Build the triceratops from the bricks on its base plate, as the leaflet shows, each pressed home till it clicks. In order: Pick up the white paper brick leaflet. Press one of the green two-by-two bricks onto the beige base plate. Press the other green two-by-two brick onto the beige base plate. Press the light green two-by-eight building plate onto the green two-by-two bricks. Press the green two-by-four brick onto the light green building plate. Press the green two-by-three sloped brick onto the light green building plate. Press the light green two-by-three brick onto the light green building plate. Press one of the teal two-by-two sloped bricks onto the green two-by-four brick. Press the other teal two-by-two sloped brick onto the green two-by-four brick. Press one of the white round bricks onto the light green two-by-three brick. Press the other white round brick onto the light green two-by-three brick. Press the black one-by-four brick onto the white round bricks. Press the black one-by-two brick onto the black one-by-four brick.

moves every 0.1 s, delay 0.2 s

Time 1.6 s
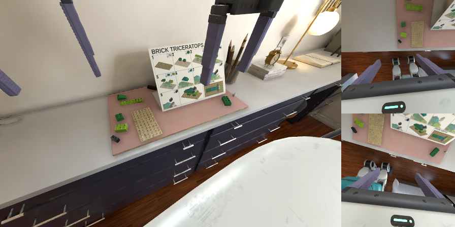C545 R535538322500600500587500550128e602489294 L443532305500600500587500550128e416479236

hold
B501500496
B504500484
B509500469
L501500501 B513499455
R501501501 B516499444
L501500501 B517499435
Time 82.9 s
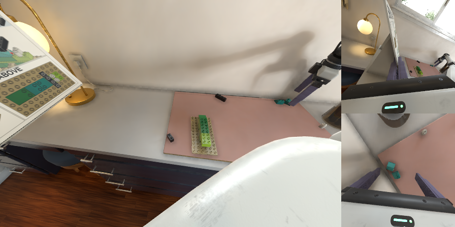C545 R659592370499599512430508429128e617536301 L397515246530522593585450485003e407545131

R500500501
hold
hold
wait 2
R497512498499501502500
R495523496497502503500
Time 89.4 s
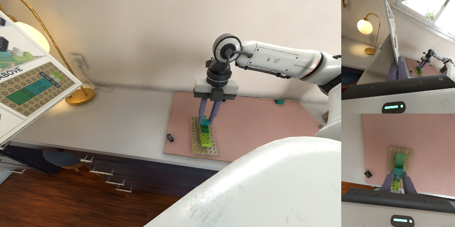C545 R535592328499600492599500489031e607535313 L398515246530522593585450485003e407545131

hold
R499501499
R500501498
R501502498
R502502499
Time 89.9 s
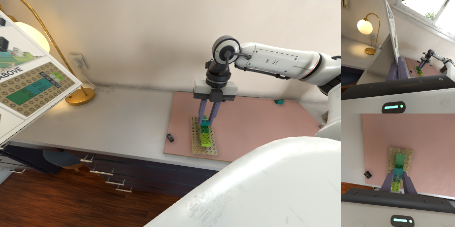C545 R534593328499600492599500489031e607535313 L398515246530522593585450485003e407545131

R502502501
R501502502
R500503502
R500506501
R500508500500500500500
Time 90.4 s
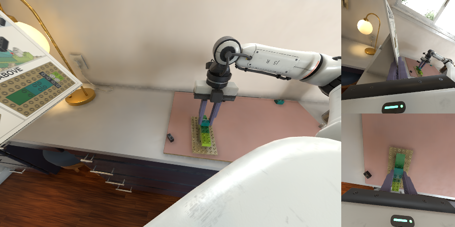C545 R535593328499600491599500490031e607535313 L398515246530522593585450485003e407545132

R500509500
R500510500
R500511500
hold
hold
R500506500
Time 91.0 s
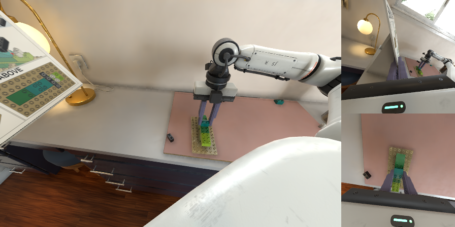C545 R535594329499600491599500490031e607535313 L397515246530522593585450485003e407545132

R500502500500500500510
R500501500500500500509
hold
R500500499
R500497499
R500487500
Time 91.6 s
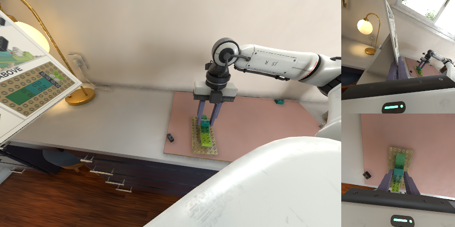C545 R535594328499600491599500490041e607535313 L398515246530522593585450485003e407545131

R501476501500501500514
R510476504499508501500
R520482508498516501500
R532491512497525501500
R541497516496533501500
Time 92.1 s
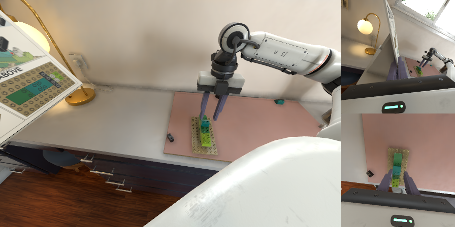C545 R538585329498600491598501481052e608534312 L398515246530522593585450485003e407545131

R545500518496536502500
R544500518497536502500
R544500519497536502500
R544500519497535502500
R544500519498535503500e512507476 Le502502499
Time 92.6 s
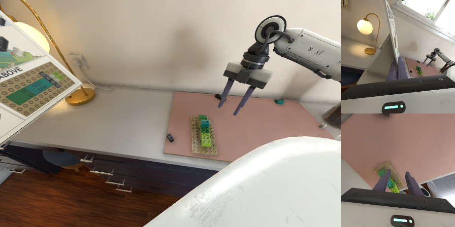C545 R560583338487598489568501426054e620536296 L397515246530522593585450485003e407545131

R544500520499536503500
R544500521500536503500
R544501521500536503500
R545500521500536504500
R546500521501535504500e504504486
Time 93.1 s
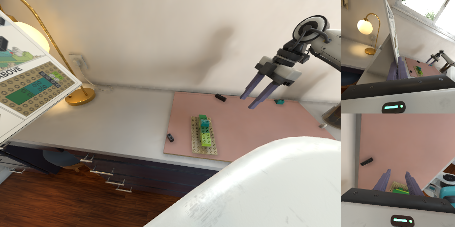C545 R585583349475597499505500400054e626539283 L397515246530522593585450485003e407545131

R546500521502535503500e503506489
R546500522502536503500
R546500522503536502500
R547500522503536502500
R548499522503536502500
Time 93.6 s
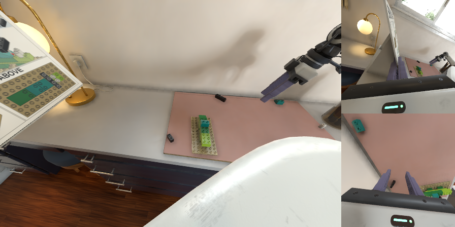C545 R608584360472595516446499416054e628541276 L398515246530522593585450485003e407545131

R549499522504536501500e500502499
R549499521505535500500
R548500521505535500500
R546502520504535500500
R541505518504532499500
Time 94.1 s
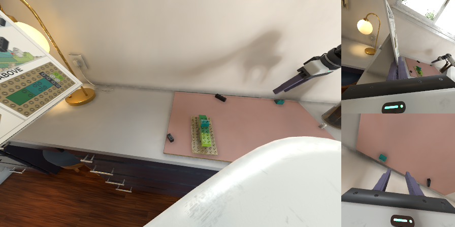C545 R637583372490592538403499476054e629541275 L398515246530522593585450485003e407545131

R529514512503522499500
R516522507502511499500
R507525504e500504501
R502522501e501504499
R500512500e500504497
